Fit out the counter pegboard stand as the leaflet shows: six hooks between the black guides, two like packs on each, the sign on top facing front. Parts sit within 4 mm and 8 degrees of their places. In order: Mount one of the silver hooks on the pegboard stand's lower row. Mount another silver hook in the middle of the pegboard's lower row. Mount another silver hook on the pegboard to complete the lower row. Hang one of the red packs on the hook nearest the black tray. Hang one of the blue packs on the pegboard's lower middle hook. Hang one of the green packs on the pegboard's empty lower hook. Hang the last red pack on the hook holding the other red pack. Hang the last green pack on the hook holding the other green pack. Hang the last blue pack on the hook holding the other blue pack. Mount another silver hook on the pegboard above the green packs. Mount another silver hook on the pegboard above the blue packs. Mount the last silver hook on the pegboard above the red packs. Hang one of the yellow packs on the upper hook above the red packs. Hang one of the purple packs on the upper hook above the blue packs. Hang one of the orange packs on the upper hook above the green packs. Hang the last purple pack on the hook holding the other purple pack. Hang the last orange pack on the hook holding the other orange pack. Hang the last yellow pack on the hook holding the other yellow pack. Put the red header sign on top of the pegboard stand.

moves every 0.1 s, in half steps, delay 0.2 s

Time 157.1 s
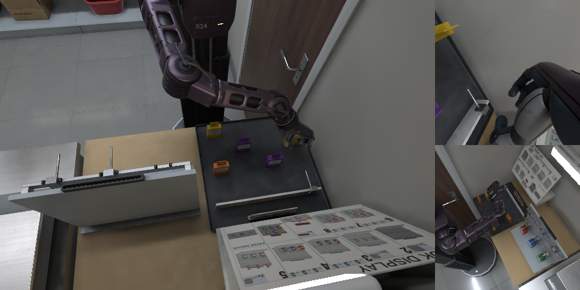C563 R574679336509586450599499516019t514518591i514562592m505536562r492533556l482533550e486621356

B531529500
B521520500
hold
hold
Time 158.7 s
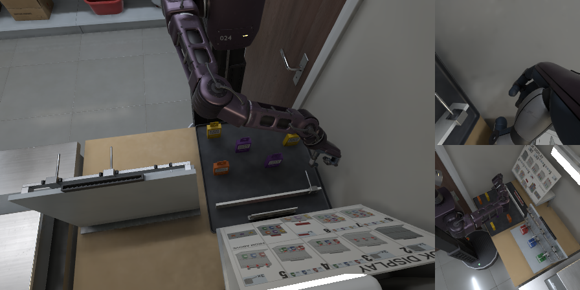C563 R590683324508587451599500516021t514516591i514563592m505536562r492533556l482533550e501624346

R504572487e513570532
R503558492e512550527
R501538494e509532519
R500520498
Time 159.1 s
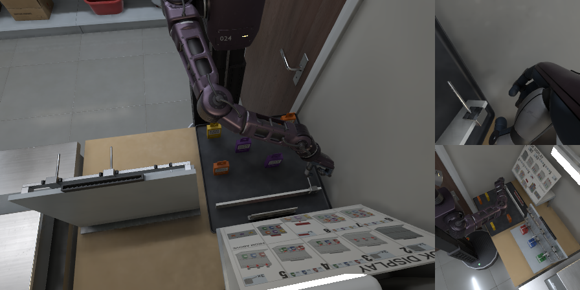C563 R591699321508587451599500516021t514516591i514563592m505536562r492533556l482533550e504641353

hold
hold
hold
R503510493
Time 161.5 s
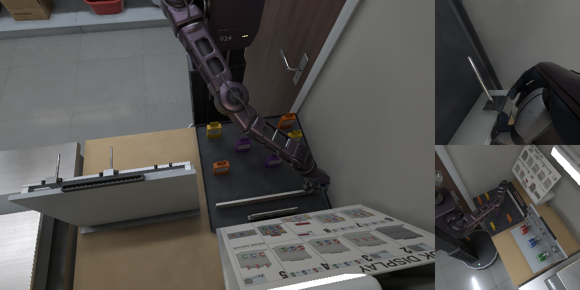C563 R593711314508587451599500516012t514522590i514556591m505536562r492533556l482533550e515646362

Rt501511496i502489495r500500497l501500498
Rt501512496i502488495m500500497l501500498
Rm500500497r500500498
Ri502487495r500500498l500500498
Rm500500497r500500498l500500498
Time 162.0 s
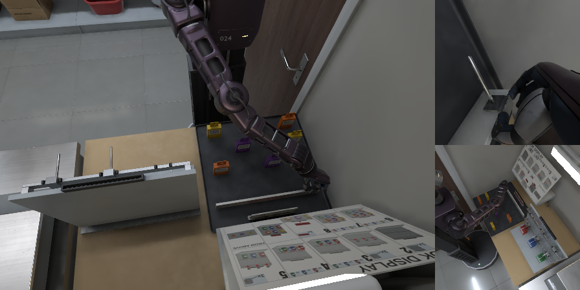C563 R593711314508587451599500516011t514523590i515555591m505536558r492533553l483533547e515646362

hold
R498496500m500500498r500500498l500500498
R498484500
R498466500t501510496i502489495m500501498r500501498l500501498
R498450502t501506497i501493497
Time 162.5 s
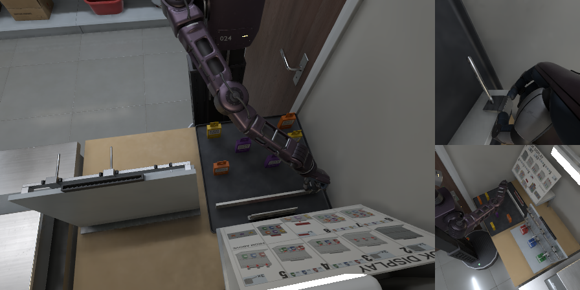C563 R592711314508587451599500516010t514523591i514555591m505536555r492533550l482533545e515646361

R495436507t500505498i501494498
R490424514i501494497m500501499r499501499l500501499e452476464
R477414522
R462406528t500507497i501492496
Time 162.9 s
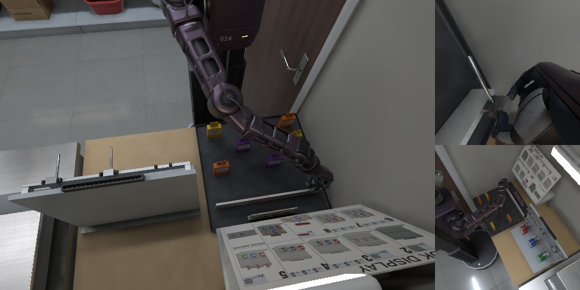C563 R592701314508587450599500516011t514523591i514555592m505537553r492534548l482534543e506640354

R442406529502500500500t501508497i502491496r500501499
R424416521t501509496i502490495
R409428513t501511495i502489494r500501499
R402436506t501512495i502488494
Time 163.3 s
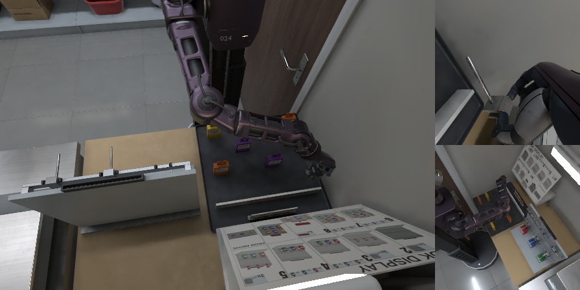C563 R583683319508587451599500516011t514523591i515555592m505538552r491535547l482535542e490635346

R400438505502500502500r500501500
R399442503
R397440503504500501500e399452499
R399442503
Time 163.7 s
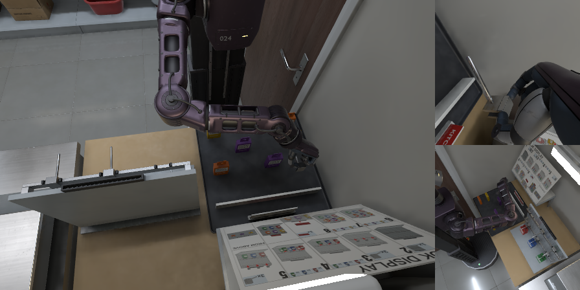C563 R566671320508587451599499516011t514523591i515555591m505538552r492536547l482535542e475630344

R397440503
R397440501
R397440501
R399440503502498502500
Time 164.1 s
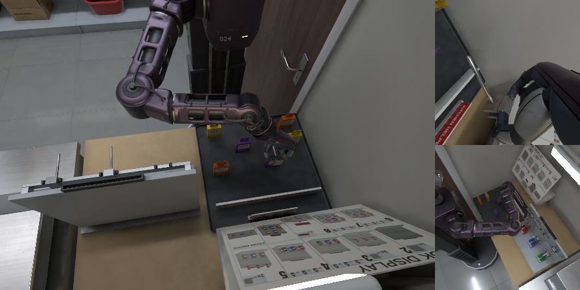C563 R544658320508587452599499516011t514523591i515555591m505538552r492536547l482535542e450620346

R399440503
R401440500504500501500
R399442499
R396446497
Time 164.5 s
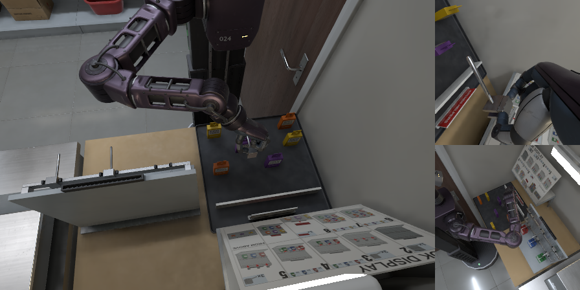C563 R523646320508588452599500516011t514523591i515555591m505538552r492536547l482535542e432613355

R396450493
R393456487e438482560
R390462482502500502500
R390468478
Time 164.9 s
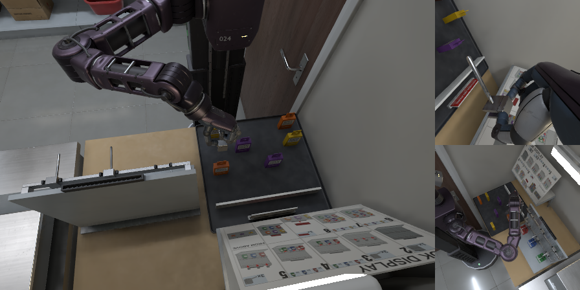C563 R502636319508588453599500516011t514523591i515555591m505538552r492536547l482535542e419609366

R396478467
R406488453502500500500
R428498448
R453504452
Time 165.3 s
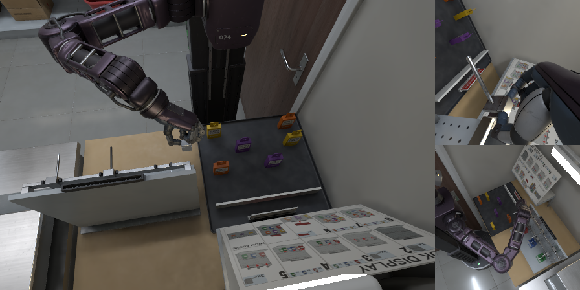C563 R481631314508588454599500516011t514523591i515555591m505538552r492536547l482535542e412608375

R477504467
hold
Rt500508497i501491496
Rt500505498i501494498
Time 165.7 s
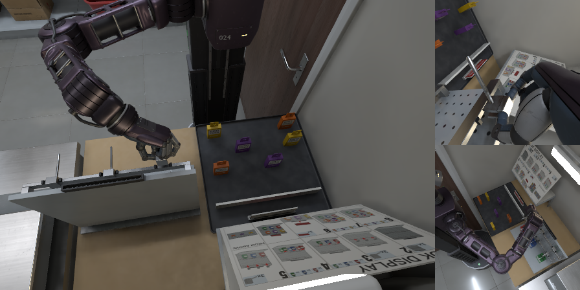C563 R472631306508589455599499516011t514523591i515555591m505538552r492536547l482535542e413609373

hold
R502500502
Ri501494497
Re500490500
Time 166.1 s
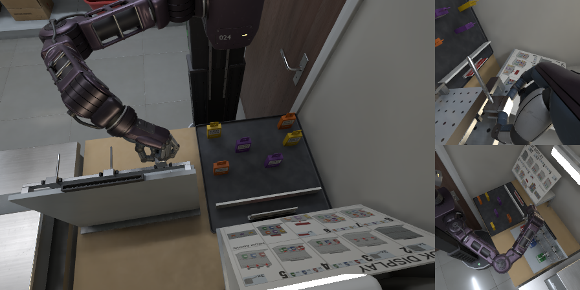C563 R472631306508589455599500516011t514523591i515555592m505538552r492536547l482535542e413609373

R504500501
hold
hold
hold
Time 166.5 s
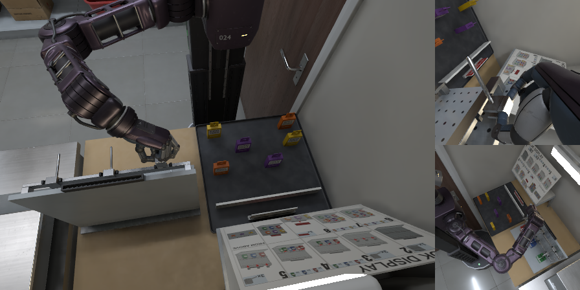C563 R472632306508589455599500516011t514523591i515555592m505538552r492536547l482535542e413608373

R504500501
R504506501500498502500
R504510501
R504512501500498502500
R502510502
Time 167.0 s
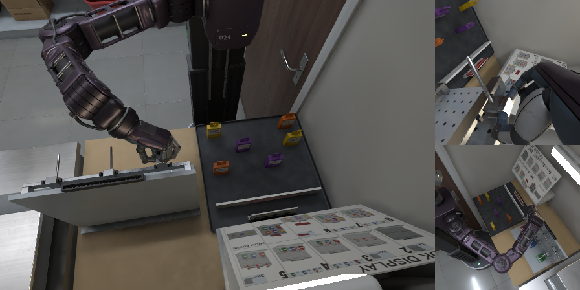C563 R472633305507589455599500517011t514523591i515555591m505538552r492536547l482535542e414609373

R502510502
R502512502
R502512502
R502512502
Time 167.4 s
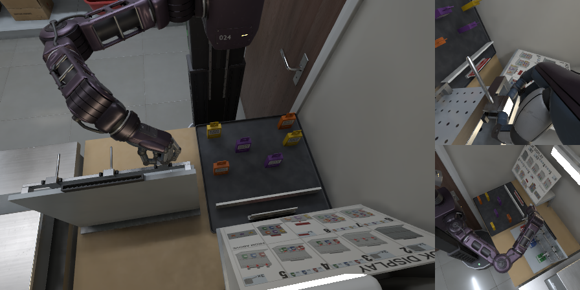C563 R472635305507589455598501517011t514523591i515555591m505538552r492536547l482535542e414609373

R502510502
R503510504
R503508504
hold
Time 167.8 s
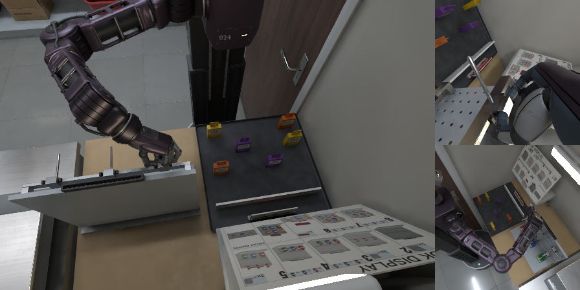C563 R472638305507589455599501517011t514523591i515555591m505538552r492536547l482535542e413610373

hold
Rt500504498
Rt500502499i501497499
R502498502t500499500i500501500
Rt500497500i500503500
R502498502t499495501i499505500
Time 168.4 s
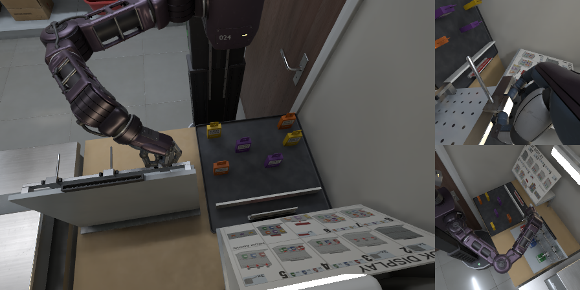C563 R472638305507589455599501517012t514523591i515555591m505538552r492536547l482535542e413610373

Rt499495501
Rt499497500
Rt500499499i500502500m500499503r500500501l500499501
Rm500499504l500500502
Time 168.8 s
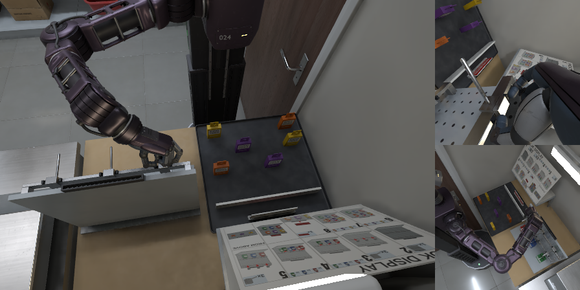C563 R472638305507589455599501517019t513517591i514560592m505538552r492536547l482535542e413610373

Rm500500505r500498505l500499502
Rm500500505r500499503l501499505
Rm500500505r500497504l500499503
Rm500499504r500498503
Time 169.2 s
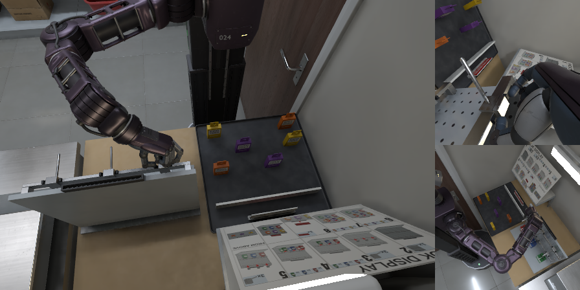C563 R472638305507589455599501517020t514517590i514561592m505537557r492535550l482534544e413610373

Rm500499503l500500501
R501494504r500500502l500500501
R500480512m500500501
R498464525l500500501
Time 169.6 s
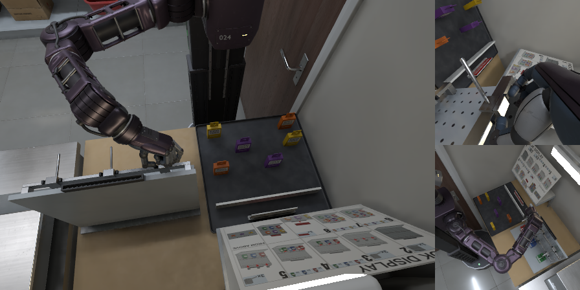C563 R472638305507589455599501517019t514517590i514561592m505537561r492533553l482533547e413610373

R496456545r500500501l500500501
R502458558498500500500
R525470561496500499500r500501501l501499502
R556482552496500499500
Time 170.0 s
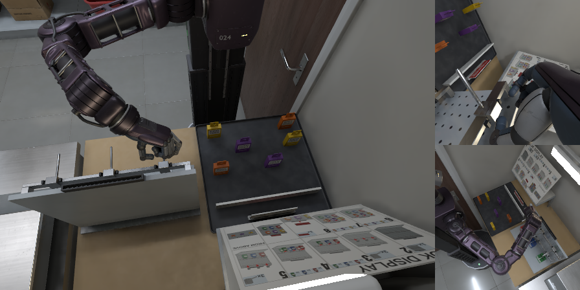C563 R472633310507589455599501517019t514517590i514561592m505536562r492533554l482533548e411609376

R587494540496500499500
R608502531496500499500
R617512523496498499500
R616524519496498499500
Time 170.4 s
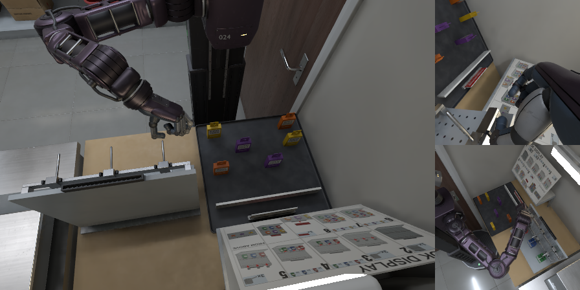C563 R483628321507587452599501517019t514517590i514561592m505536562r492534555l482532550e412608376

R611538516494500499500
R607546513493500497500
R605550511493500497500e558498443
R604554509494500499500
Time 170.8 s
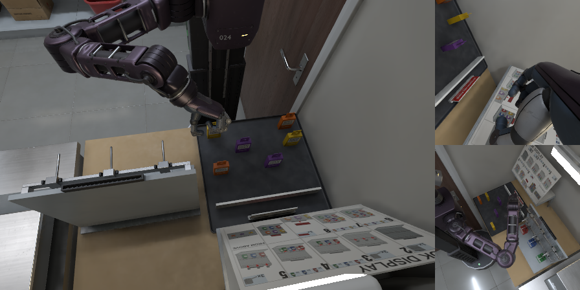C563 R505634324508586449599501517019t514517590i514561592m505536562r492534555l482532550e422610363

R604554507494500499500
R606554507494500499500
R604554507494500499500
R604554507494500499500
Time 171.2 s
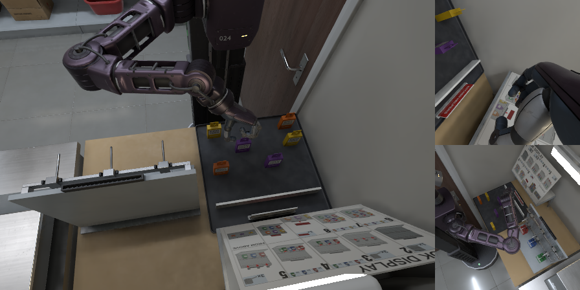C563 R526644325509584446599501517019t514517590i514561592m505536562r492534555l482532550e437613352

R604556507494500499500
R604556509494500499500
R604554509494500499500
R602554507494500499500e598540490
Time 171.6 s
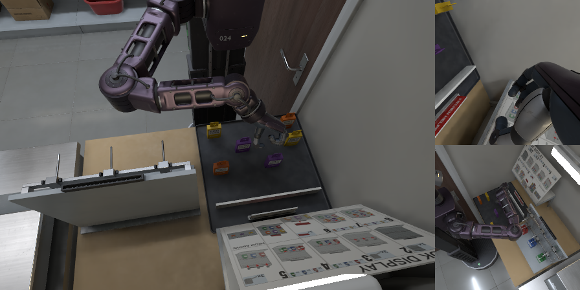C563 R546655326509582443599501517019t514517590i514561592m505536562r492534555l482532550e456622345

R596552506494500499500
R586546506494500499500
R568536506494500499500
R545524504
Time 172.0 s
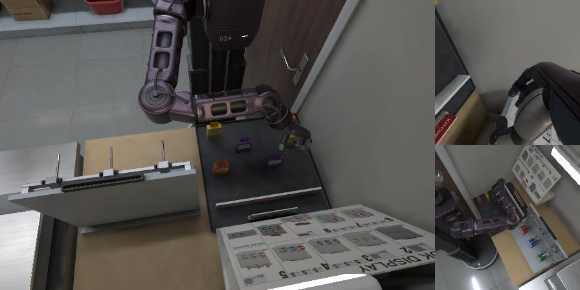C563 R566665327510580440599500517019t514517590i514561592m505536562r492534555l482532550e475629343

R522514501
R506504501
hold
hold
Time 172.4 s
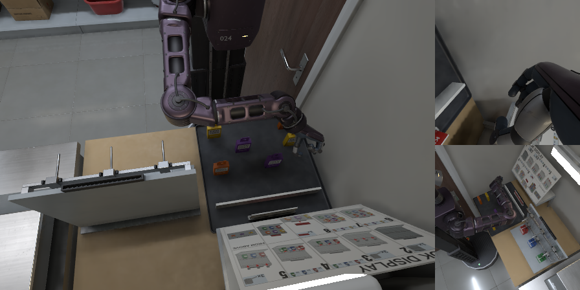C563 R574669327510578439599500517019t514517590i514561592m505536562r492534555l482532550e481632344

hold
hold
R500500502
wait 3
Rt500500502i499502503m500500502
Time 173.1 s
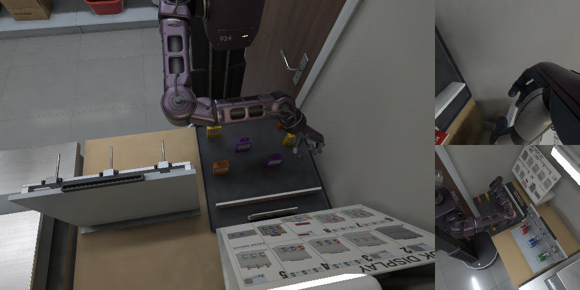C563 R574669327510578439599500517019t514517590i514561592m505536562r492534555l482532550e481632344

Rt501495508i500508509m499502513r500499505l500500502
Rt501484513i501519513m499515532r499503526l501498514
Rt500476511i504524509m498542539r497529545l498513535
Rt500478505i504516504m499549529r496549541l494541537
Rt498486500i502506500m499534512r498549522l493553522
Ri501503500m500518501r501528504l495541504
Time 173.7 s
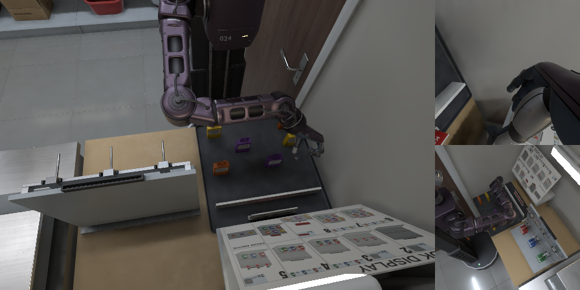C563 R574669327510578439599500517049t514503603i515580605m504549594r491536581l483531566e480632344

Rm500508499r501515498l500520495
Rl501507497
Rm500503500l500504497 B497499500
B487495500
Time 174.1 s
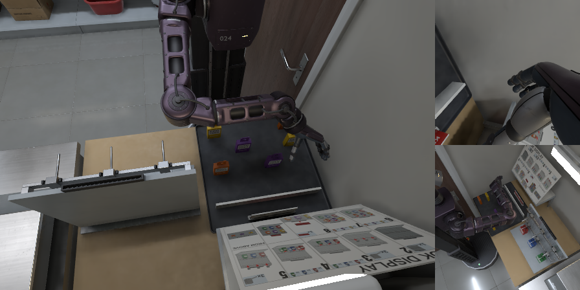C563 R574669327510578439599500517081t512489603i517589604m503587605r489584603l476584588e480632344

R499498504r500501500 B473488500
B460482500
B452479500
B448478500
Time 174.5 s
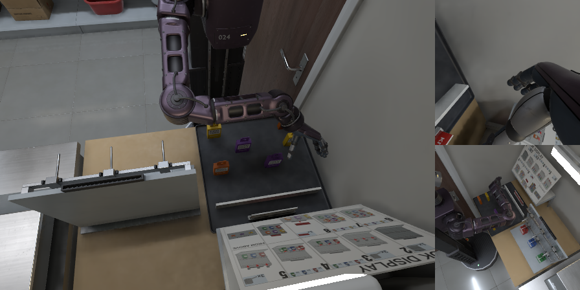C563 R571670331510579439599501517081t512489603i517588605m503590605r489590602l477585587e477632349

B452479499
B459482499
B472488500
B486494500
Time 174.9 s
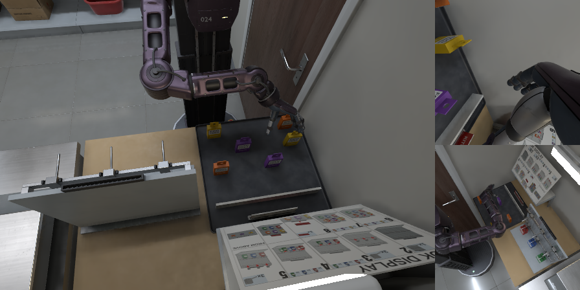C563 R555669353510578438599500517081t512489603i517588605m503590605r489590602l477585587e461632371

R507504495
hold
hold
hold
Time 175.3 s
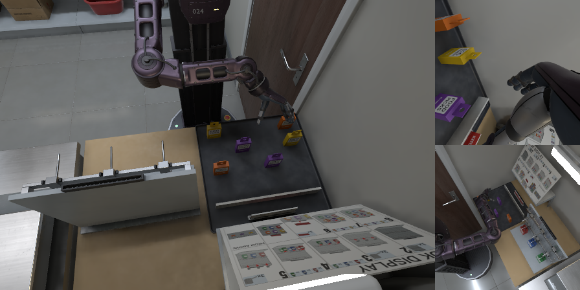C563 R552669358510578438599500517081t512489603i517588605m503590605r489590602l477585587e459632375

hold
hold
hold
hold
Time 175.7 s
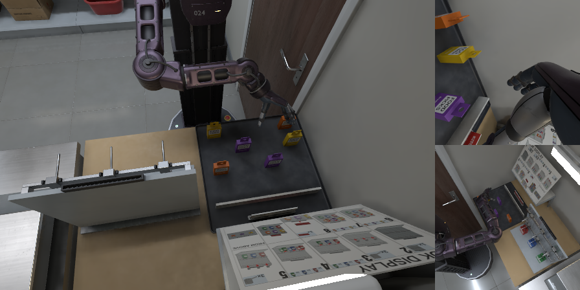C563 R552669357510578438599500517081t512489603i517588605m503590605r489590602l477585587e459632374

R517508508t500509502i500490501m500490500r500490500l500495503
R535516517498500500500t500512502i500489501m500488500r500488500
R561530528496500499500t500508501m500489500r500489500
R580538535494500499500t500504500i500498499r500496500l500497501
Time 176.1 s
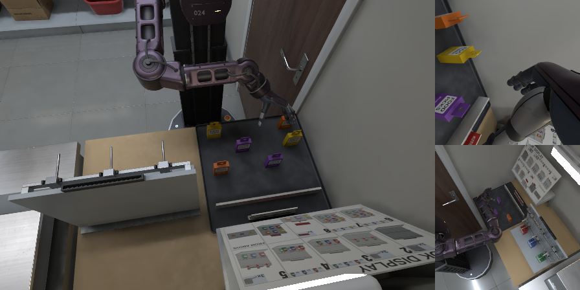C563 R554670358510578438599500517078t512493604i517582606m503585605r489585603l477583588e462633375

R591546539494500499500t500502499i500500499r500498500l500498501
R595548541494500499500t500501500i500501500
R584558538t500509501i500496501m500497500
R567562533496500499500t500501500i500499500m500499500
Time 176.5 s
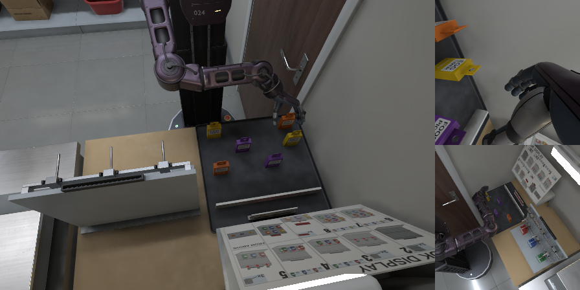C563 R569678364510576436599501516064t513501605i517577605m503577605r489578602l477579590e478640381

R541558520
R518546510m500501500
R505528503i500501500
hold
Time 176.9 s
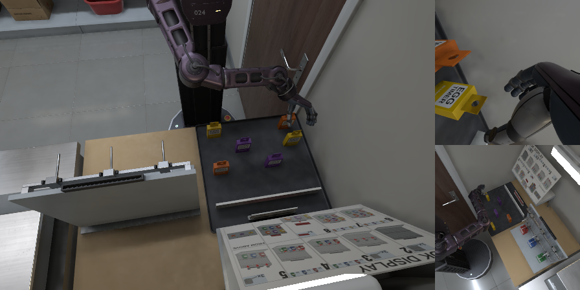C563 R581690368510575434599501516060t512503605i517576605m503576605r489577602l477578590e488647389

hold
hold
R498516500
R498534498498502498500e501514510
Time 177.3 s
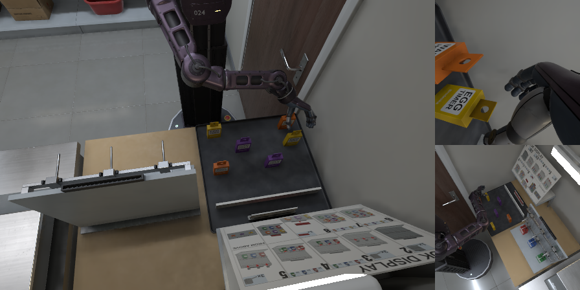C563 R581692369511575434599500516062t512502605i517576605m503576605r489577602l477578590e488647390

R497548496
R499550496e505528523
R500548498500502500500e504534530
R502538498e506526525
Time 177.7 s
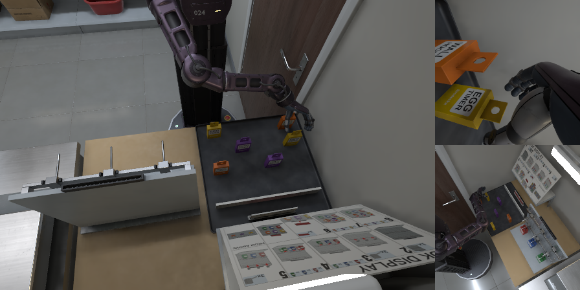C563 R581698368510574433599500515062t512502605i517576605m503576605r489577602l477578590e489650391

R502522498e504514514
hold
hold
Rt500505500i500495500m500495500r500494500l500496501
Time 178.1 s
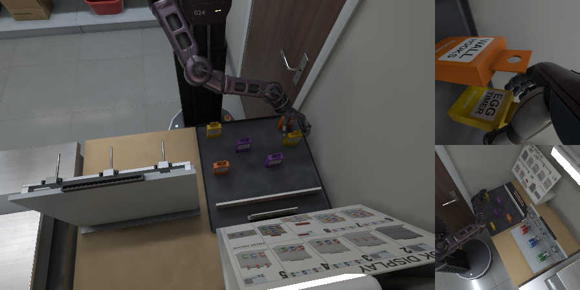C563 R581706367510574433599500514062t512502605i517576605m503576605r489577602l477578590e490655396

Rr500490500
Rt500505500m500495500r500495500l500496501
Rt500505500i500495500m500495500r500495500l500494500
Rm500495500
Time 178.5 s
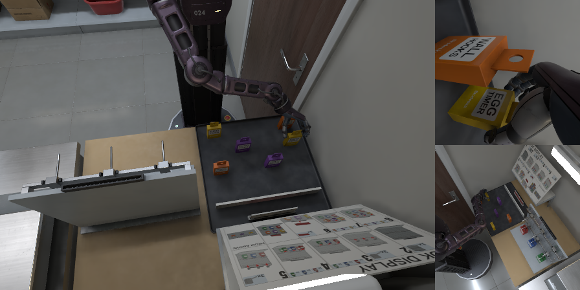C563 R581706367510574433599500515055t513505605i517573605m503573605r489572602l477575591e490655396

Ri500499500m500499500r500497500l500495500
Rt501512500i500496500m500498500
Rt501520498i500492499m500496499
Rt501522497i500489499m500494499
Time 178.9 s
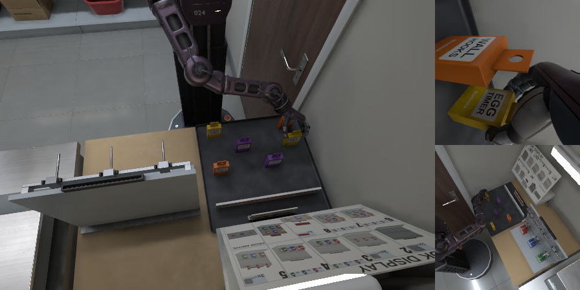C563 R581706367510574433599500515051t513507605i517571605m503571606r489567602l477568592e490655396

Ri500488499m500492499r500498500l500498500
Rt501521496i500486498m500490498r500497500
Ri500486499
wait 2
R500480502
R498456502
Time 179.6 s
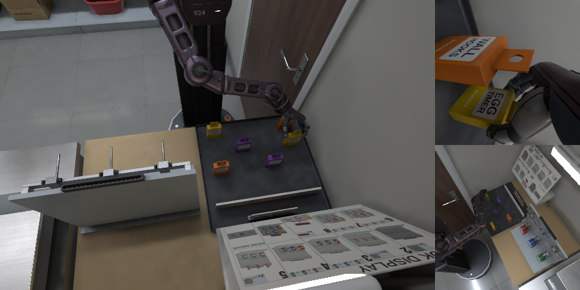C563 R581706367510574433599500515048t513510604i518570605m503571605r489564602l477566592e490655396

R498424502
R498402500
R494388499
R481390495
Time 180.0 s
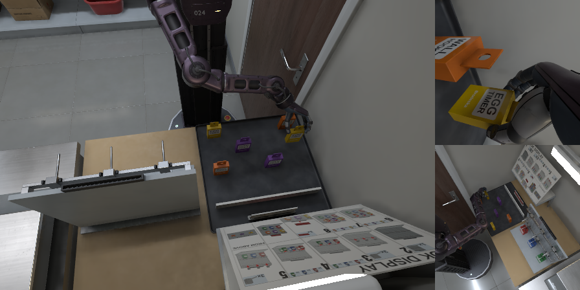C563 R581695367510574433599500515048t513510604i518570605m503571605r489564602l477566592e488652393

R450408487e451454453
R418434480
R395454473
R388468470
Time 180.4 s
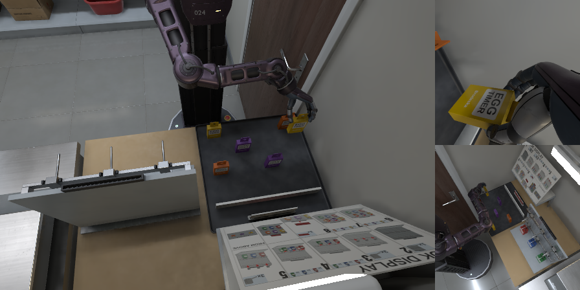C563 R572674365510574433599500515048t513510604i518570605m503571605r489564602l477566592e479642382

R386472468
R388474470
R388472470
R386474470e384464495
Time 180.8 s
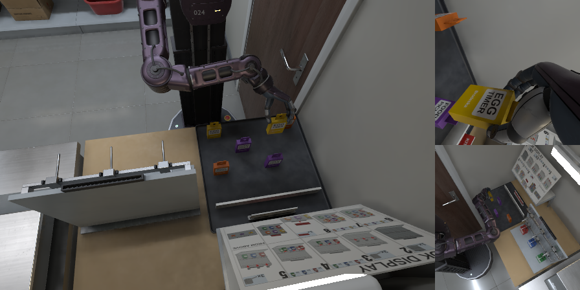C563 R550668359510574433599499515048t513510604i518570605m503571605r489564602l477566592e457639377

R386474468502500502500e383460503
R388474468e387462512
R388474470e388462522
R388472470500500500500
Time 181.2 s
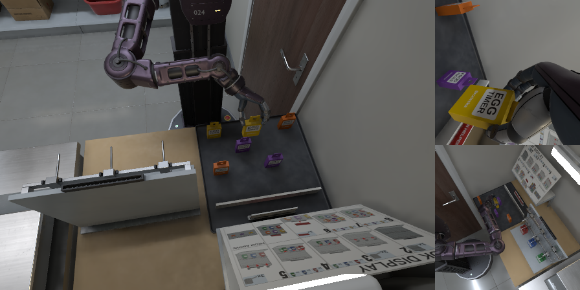C563 R530664353510574434599500515048t513510604i518570605m503571605r489564602l477566592e440634377

R388472470
R390472469
R390472469
R392470467
